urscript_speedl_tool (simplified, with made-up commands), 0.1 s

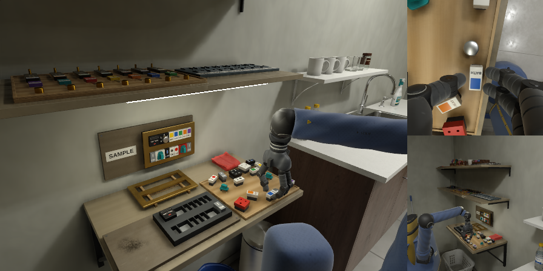R 280 551 804, 0 100 1, 65 0 -76, 29, tips 0 -27 177, 15 26 178, -15 24 179. Base. Camera 602, 1 38 93, 100 -2 0

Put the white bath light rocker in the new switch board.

speedl(in_tool([-0.002, -0.003, 0.029, 0.00, 0.00, 0.00]), a=5)
rq_move(223)
set_thumb([0.000, 0.057, -0.035])
set_index([0.000, -0.039, -0.024])
set_middle([0.000, -0.040, -0.029])
set_base([0.000, 0.000, 0.00])
